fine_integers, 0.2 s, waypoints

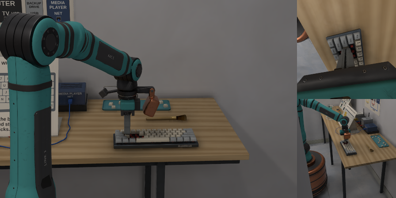R 578 174 811, 0 0 -100, 68 73 0, 2. Base. Camera -563 -982 1486, 69 64 -33, 68 -73 1
57790,17370,81117,-11451,-29214,36,215,0,0,0

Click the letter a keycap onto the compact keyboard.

57763,17382,81038,-11449,-29215,35,0,2,6,2
